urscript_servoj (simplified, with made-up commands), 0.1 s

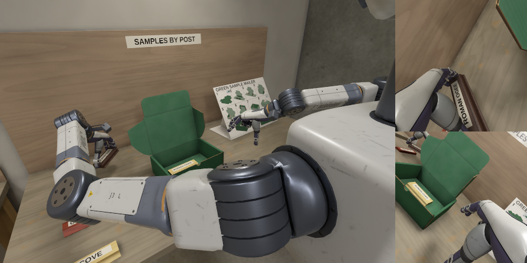R joints 93 44 -94 123 48 -51 59, 525 -32 149, 22 18 -96, 77 57 29, 96, tips 15 -12 123, 23 106 124, 6 107 125, -10 40 66, -21 39 60. L joints 62 52 -34 53 75 -72 -33, 669 513 87, 0 1 -100, -94 35 0, 96, tips 15 23 117, 21 -118 117, 4 -118 120, -12 -110 120, -27 -104 102. Torso joints 669. Base. Camera -99 332 508, 87 -25 -43, -29 -96 -5
right: servoj([1.6211, 0.7724, -1.6389, 2.1443, 0.8305, -0.8848, 1.0290])
right: rq_move(0)
right: set_thumb([0.015, -0.012, 0.123])
right: set_index([0.023, 0.106, 0.124])
right: set_middle([0.006, 0.107, 0.125])
right: set_ring([-0.010, 0.040, 0.066])
right: set_little([-0.021, 0.039, 0.060])
left: servoj([1.0746, 0.8988, -0.5992, 0.9249, 1.3045, -1.2499, -0.5715])
left: rq_move(0)
left: set_thumb([0.015, 0.023, 0.117])
left: set_index([0.021, -0.118, 0.117])
left: set_middle([0.004, -0.118, 0.120])
left: set_ring([-0.012, -0.110, 0.120])
left: set_little([-0.027, -0.104, 0.102])
set_torso([0.669])
set_base([0.000, 0.000, 0.0000])

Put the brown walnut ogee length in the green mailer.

right: servoj([1.6218, 0.7721, -1.6386, 2.1464, 0.8291, -0.8875, 1.0308])
right: set_index([0.023, 0.107, 0.123])
right: set_middle([0.006, 0.107, 0.126])
right: set_little([-0.021, 0.039, 0.059])
left: servoj([0.9642, 1.0388, -0.5291, 1.1561, 1.4260, -1.3337, -0.5712])
left: set_thumb([0.013, 0.012, 0.121])
left: set_index([0.020, -0.104, 0.123])
left: set_middle([0.004, -0.108, 0.122])
left: set_little([-0.028, -0.107, 0.100])
